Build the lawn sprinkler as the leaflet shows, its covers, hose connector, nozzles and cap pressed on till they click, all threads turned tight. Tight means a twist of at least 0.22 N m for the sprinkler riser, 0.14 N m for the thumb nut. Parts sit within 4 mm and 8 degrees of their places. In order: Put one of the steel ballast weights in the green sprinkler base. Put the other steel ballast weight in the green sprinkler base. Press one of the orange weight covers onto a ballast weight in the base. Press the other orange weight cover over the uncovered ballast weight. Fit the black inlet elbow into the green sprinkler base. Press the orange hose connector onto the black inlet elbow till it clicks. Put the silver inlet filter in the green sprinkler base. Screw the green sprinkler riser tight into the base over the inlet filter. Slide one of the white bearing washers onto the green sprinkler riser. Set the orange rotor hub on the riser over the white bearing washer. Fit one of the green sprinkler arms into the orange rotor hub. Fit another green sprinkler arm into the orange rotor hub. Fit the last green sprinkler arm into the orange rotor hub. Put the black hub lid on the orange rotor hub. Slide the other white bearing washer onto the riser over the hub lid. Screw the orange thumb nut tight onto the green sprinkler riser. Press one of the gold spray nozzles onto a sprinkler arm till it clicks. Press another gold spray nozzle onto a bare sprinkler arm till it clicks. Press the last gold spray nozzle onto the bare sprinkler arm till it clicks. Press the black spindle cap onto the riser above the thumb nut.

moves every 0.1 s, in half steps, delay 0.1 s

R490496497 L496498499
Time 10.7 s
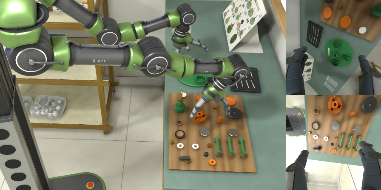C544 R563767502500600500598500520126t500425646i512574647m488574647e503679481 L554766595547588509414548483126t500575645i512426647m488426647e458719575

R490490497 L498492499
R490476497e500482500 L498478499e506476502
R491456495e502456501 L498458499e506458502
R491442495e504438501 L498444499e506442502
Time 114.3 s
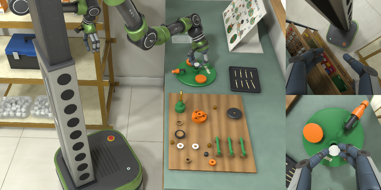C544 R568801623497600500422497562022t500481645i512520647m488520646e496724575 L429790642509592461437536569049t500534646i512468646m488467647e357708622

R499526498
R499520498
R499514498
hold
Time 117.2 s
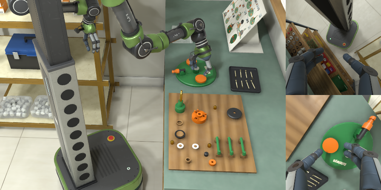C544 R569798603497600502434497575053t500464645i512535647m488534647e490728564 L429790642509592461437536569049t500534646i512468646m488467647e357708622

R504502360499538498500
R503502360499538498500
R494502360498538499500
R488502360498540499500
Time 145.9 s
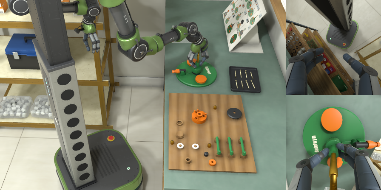C544 R568801623501600500403501476016t500482645i512516647m488515647e486729563 L429790642509592461437536569049t500534646i512468646m488467647e357708622

Ri500500499m500495500
Ri500501500m500495500
Rt500503499i500496499m500498499
Rt500508498i500492498m500495498
R500500500500504500500t500509497i500491497m500494497
R501500498500528500500t500510497i500491497m500492497
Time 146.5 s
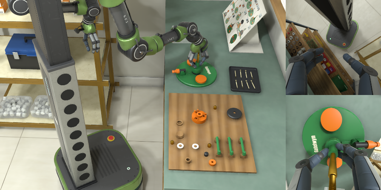C544 R567801623501600500403500476014t500481645i512514647m488511647e486729563 L428790642509592461437536569049t500534646i512468646m488467647e357708622

R501500498500558500500
R501500498500594500500m500493497
R499500498500620500500
R499500498500636500500
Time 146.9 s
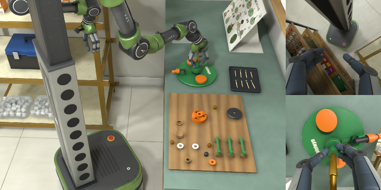C544 R567801623500600500400500502012t500482645i512513647m488511646e488728566 L428790642509592461437536569049t500534646i512468646m488467647e357708622

R499500498501644498500
R499500498501646498500
R499500498498646499500t500510496i500491497m500493497
R497500497500646500500t500512495i500490496m500492496
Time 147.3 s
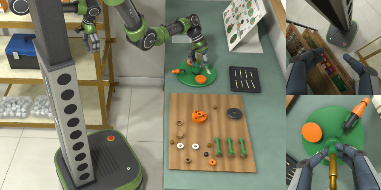C544 R568801623500600501431500572012t500482645i512513646m488510646e496723576 L429790642509592461437536569049t500534646i512468646m488467647e357708622

R496500499499646502500t500513495i500489496m500491496
R496500499499646502500t500513495
R497498497499644502500
R497498497498632501500
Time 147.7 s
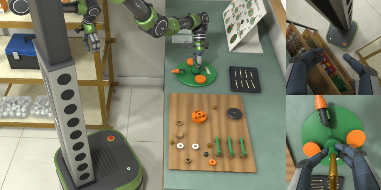C544 R567802623501600501507499600012t500482645i512512646m488510646e509713586 L429790642509592461437536569049t500534646i512468646m488467647e357708622

R499498498498614501500
R499498498500576500500t500508497i500492497m500495498
R499498498500540500500
Rt500509497
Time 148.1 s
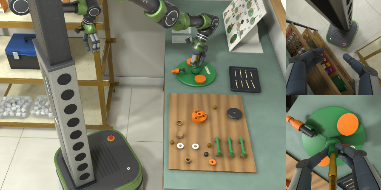C544 R567802623500600500567500574012t500482645i512512646m488510646e519705589 L429790642509592461437536569049t500534646i512468646m488467647e357708622

hold
hold
hold
hold
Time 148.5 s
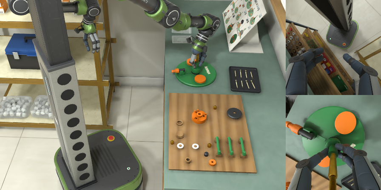C544 R567802623500600500571500570012t500482645i512513646m488510646e520704588 L429790642509592461437536569049t500534646i512468646m488467647e357708622

hold
hold
R497498497
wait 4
R499498498500498500500t500504498i500495498m500497499
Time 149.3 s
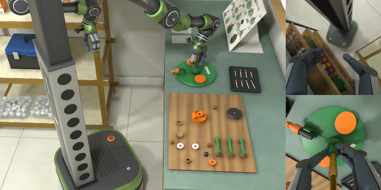C544 R567802623500600500571500570012t500482644i512513646m488511646e520705588 L429790642509592461437536569049t500534646i512468646m488467647e357708622

R499496498500492500500t500499500i500499500m500499500
R499496498500474500500t500498500i500501500m500501500
R499498498500450500500t500498500i500503500m500503500
R499498498500420500500t500497500i500504500m500504500
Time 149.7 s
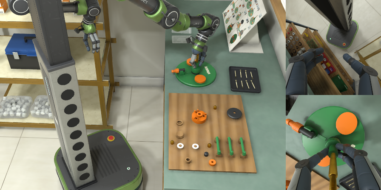C544 R567801623500600500566500575016t500480645i512515647m488512646e519705588 L429790642509592461437536569049t500534646i512468646m488467647e357708622

R499498498500398500500t500497500m500504500
R498498499500384500500t500499500i500503500
R499498498500382500500i500504500m500506500
R499498498498390499500t500500501
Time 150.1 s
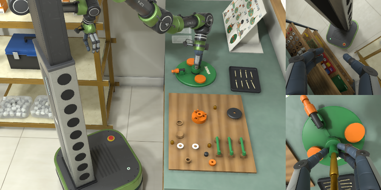C544 R567801623500600500515500599022t500478645i512519647m488516646e512711587 L428790642509592461437536569049t500534646i512468646m488467647e357708622

R499498498499404498500t500502501i500495500m500496500
R499498498499436498500t500503501i500494500m500496501
R499500498501466498500t500505500i500494500m500495500
Rt500505500i500499500m500495500
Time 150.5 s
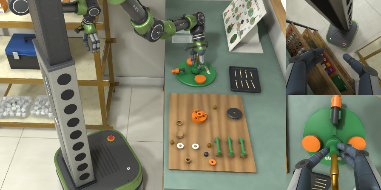C544 R567801622500600500466500594019t500480646i512517647m488516647e503718582 L428790642509592461437536569049t500534646i512468646m488467647e357708622

Rt500505500i500499499m500497500
R499500498500500500500t500505500m500499500
Rt500505498i500493498m500495498
Rt500510495i500489496m500491496
R498500499500504500500t500514493i500485495m500487494
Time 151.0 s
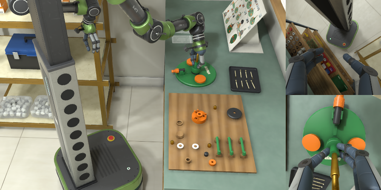C544 R567801622500600500463500593013t500485646i512516647m488514647e502719581 L429790642509592461437536569049t500534646i512468646m488467647e357708622

R498498499500528500500
R498498499500558500500
R498498499500594500500i500488496m500489496
R498498499500620500500
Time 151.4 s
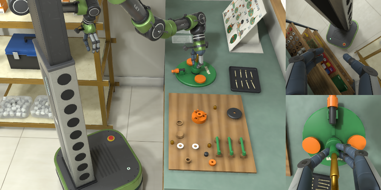C544 R567802622500600500481500598012t500485645i512515646m488512646e504717583 L429790642509592461437536569049t500534646i512468646m488467647e357708622

R499498498500636500500
R499498498500644500500
R499498498500646500500
R499498498500648500500
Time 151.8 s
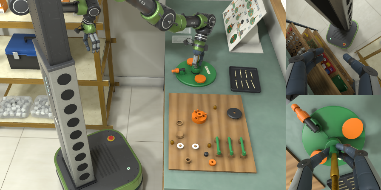C544 R567802623501600500553499585012t500485645i512515646m488512646e515708588 L429790642509592461437536569049t500534646i512468646m488467647e357708622

R499498498501646502500
R499498498501646502500
R499498498502646501500
R498498499502648501500
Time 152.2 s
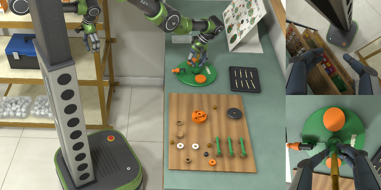C544 R567802623501600500598499518012t500485645i512515647m488512646e520707584 L429790642509592461437536569049t500534646i512468646m488467647e357708622

R498498499502648501500
R498498499502646501500
R498498499502646501500
R498500499502646499500
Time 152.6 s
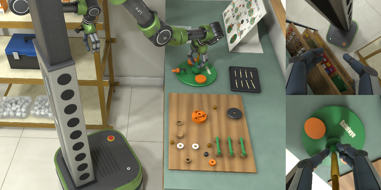C544 R567802623500600499580499440012t500485645i512515647m488512646e512717573 L428790642509592461437536569049t500534646i512468646m488467647e357708622

R499500498502648499500
R499500498502648499500
R499500498502648499500
R499500498503644497500
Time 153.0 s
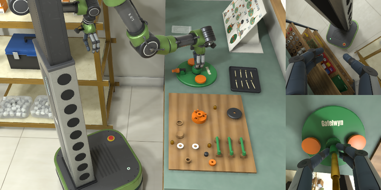C544 R567802623499600498509499400012t500485645i512515647m488512646e498726565 L428790642509592461437536569049t500534646i512468646m488467647e357708622

R498498499501632496500
R498498499501614496500
R499498502503576495500
hold
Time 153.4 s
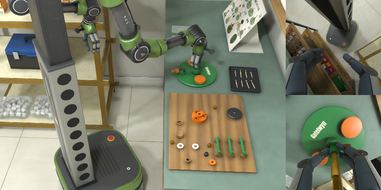C544 R567802623499600499441498419011t500485645i512515647m488512646e488729561 L429790642509592461437536569049t500534646i512468646m488467647e357708622

R500498500501514496500
hold
hold
hold
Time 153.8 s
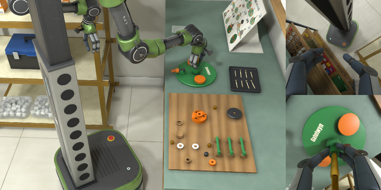C544 R567802623500600500433500426012t500485645i512515647m488512646e486730561 L428790642509592461437536569049t500534646i512468646m488467647e357708622

R501498496t500507497i500494498m500494498
R502498492500492500500t500499500i500499500m500499500
R502498492500470500500t500499500i500501500m500501500
R502498494500442500500t500498500i500503500m500503500
R499500496500408500500t500497500i500504500m500505500
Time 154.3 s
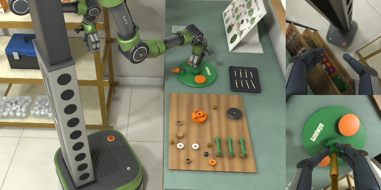C544 R568802622500600500436500423014t500483645i512516647m488513647e487730560 L428790642509592461437536569049t500534646i512468646m488467647e357708622

R499500498500382500500t500495500i500505500m500508500
R498498499502364501500t500495500
R499498502502358501500t500496500
R499496502502356501500t500499500
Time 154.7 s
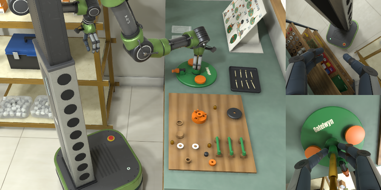C544 R567802622500600499489499401025t500478645i512520647m488520647e493728562 L428790642509592461437536569049t500534646i512468646m488467647e357708622

R499496502502356501500t500501500
R500496500501356502500
R498496499499356502500
R498498499499356502500
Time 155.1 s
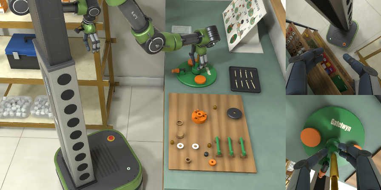C544 R568802622501600500565499424027t500477645i512521647m488522647e506722568 L429790642509592461437536569049t500534646i512468646m488467647e357708622

R496498499499356502500
R496496499499356502500
R497496497499358502500
R497496497498358501500
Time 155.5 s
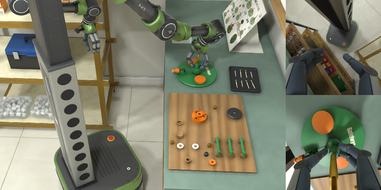C544 R568802622501600500600499496027t500477645i512521647m488522647e518711579 L429790642509592461437536569049t500534646i512468646m488467647e357708622

R497496497498358499500
R496496499498356499500
R498498499500356500500
R499498498498356501500
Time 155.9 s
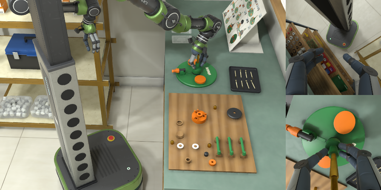C544 R568802622501600500572499569027t500477645i512521647m488522647e519706587 L429790642509592461437536569049t500534646i512468646m488467647e357708622

R499500498498358499500
R499498498498370499500
R499498498498388499500t500503500i500495500m500496500
R499498496498426499500t500504500i500494500m500495500
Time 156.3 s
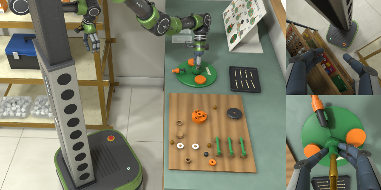C544 R568802622500600501500499600027t500477645i512521647m488522647e509714585 L428790642509592461437536569049t500534646i512468646m488467647e357708622

Rt500504500m500495500
Rt500504500i500494499m500495500
Rt500504500i500494499m500495500
Rt500504500i500499500m500495500
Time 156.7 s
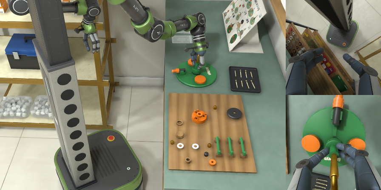C544 R568802622500600500468500595017t500482645i512516647m488516647e503718582 L428790642509592461437536569049t500534646i512468646m488467647e357708622

Rt500501500i500499500m500499500
Rt500506498i500495498m500496498
Rt500511495i500490496m500492496
Rt500510496m500492497
R498498499500504500500t500510496m500492497
R498498499500526500500
R498498499500556500500i500491497
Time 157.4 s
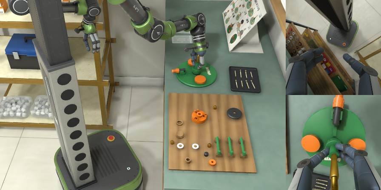C544 R568802621500600500469500595013t500484645i512514646m488514646e503718582 L429790642509592461437536569049t500534646i512468646m488467647e357708622

R498498499500594500500
R498498499500620500500
R498498499500636500500t500511496i500491497m500491497
R496498499500644500500t500513495i500490497m500490497
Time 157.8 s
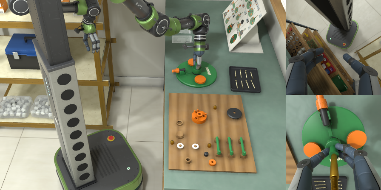C544 R568802622500600500511500599012t500484645i512513646m488514646e510712586 L428790642509592461437536569049t500534646i512468646m488467647e357708622

R497498497500646500500t500514494i500489496m500489496
R497498497500648500500
R499498498501646502500
R499498498501646502500
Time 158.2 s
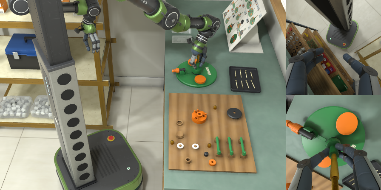C544 R567802622501600500580499560012t500484645i512513646m488513646e520706586 L429790642509592461437536569049t500534646i512468646m488467647e357708622

R498498499502646501500
R498500499502646501500
R498500499502646501500
R498498499502646501500
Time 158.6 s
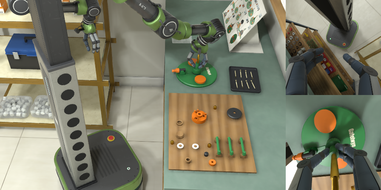C544 R568802622501600499598499482012t500484645i512513646m488513646e517713577 L429790642509592461437536569049t500534646i512468646m488467647e357708622

R499500498502648501500
R499500498502648499500
R499500498502648499500
R499498498502646499500
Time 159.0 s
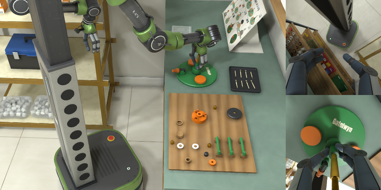C544 R568802622500600498553499415012t500484645i512513646m488513646e505722568 L429790642509592461437536569049t500534646i512468646m488467647e357708622

R499500498502644499500
R499500498503640497500
R498500499501630496500
R498498499501614496500
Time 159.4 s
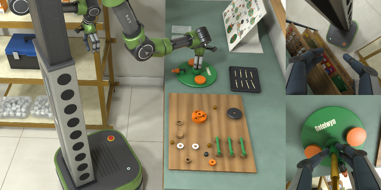C544 R568802622499600499475498403012t500484645i512513646m488513646e492728562 L429790642509592461437536569049t500534646i512468646m488467647e357708622

R499498502501580496500
hold
R500498500501516496500
R500498500t500512496i500490496m500491497
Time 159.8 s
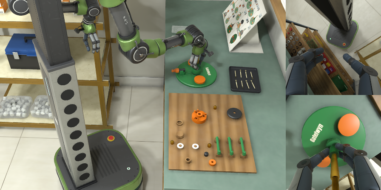C544 R568802622499600500430499429012t500484645i512513646m488513646e487730561 L429790642509592461437536569049t500534646i512468646m488467647e357708622

Rt500509497i500492497m500493497
hold
Rt500505498i500495498m500496498
R500498500500498500500t500501500i500499500m500499500
R498498499500484500500t500499500i500501500m500501500
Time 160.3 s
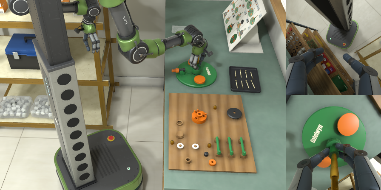C544 R568802622500600500429500430013t500484645i512514647m488514646e486730560 L428790642509592461437536569049t500534646i512468646m488467647e357708622

R498498499500460500500t500497500i500502500m500502500
R499500498500430500500t500496500i500503500m500503500
R499500498500400500500t500495500i500506500m500506500
R498500499500380500500
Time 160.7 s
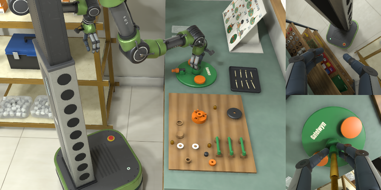C544 R567802622500600499448499415020t500480645i512517647m488517647e487730560 L428790642509592461437536569049t500534646i512468646m488467647e357708622

R499498502502366501500t500498500
R499498502502362501500
R500498500502358501500
R500498500502358501500
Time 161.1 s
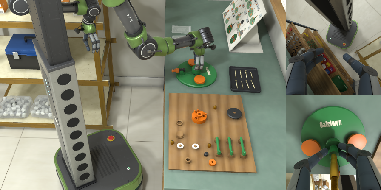C544 R567803622500600499519499402027t500478645i512521647m488521647e496727563 L428790642509592461437536569049t500534646i512468646m488467647e357708622

R498496499501358502500
R498496499499360502500
R499496498499360502500
R499498498499360502500
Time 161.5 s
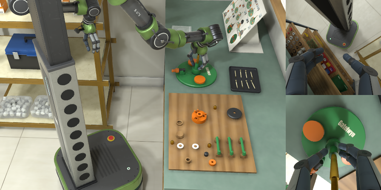C544 R567803622501600500584499446027t500478645i512521647m488521647e509719571 L429790642509592461437536569049t500534646i512468646m488467647e357708622

R499498498499358502500
R496496499499358502500
R496496499498358499500
R496496499498360499500
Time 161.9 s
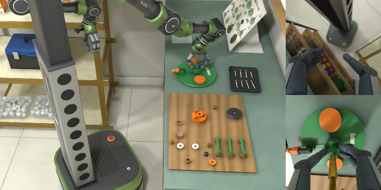C544 R568803622500600500597499523027t500478645i512522647m488521647e520708581 L429790642509592461437536569049t500534646i512468646m488467647e357708622

R496498499498360499500
R499496498498360501500
R499498498498358501500
R499498496498364499500
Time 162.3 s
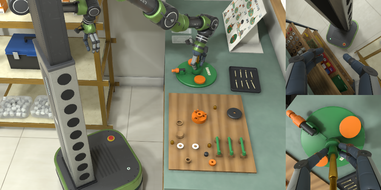C544 R568802622500600500552499586027t500478645i512522647m488521647e518706588 L428790642509592461437536569049t500534646i512468646m488467647e357708622

R497498497498376499500
R497498495498400499500t500504500i500494500m500495500
R499498498498438499500
R499500498t500504500i500494500m500495500
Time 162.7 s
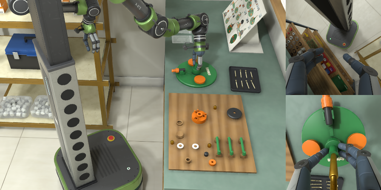C544 R568802622500600500487500599023t500479645i512519647m488519647e507715584 L428790642509592461437536569049t500534646i512468646m488467647e357708622

Rt500504501i500494500m500495500
Rt500504500i500494500m500495500
Rt500499500i500499499m500495500
Rm500494500
Rt500509497i500492497m500495498
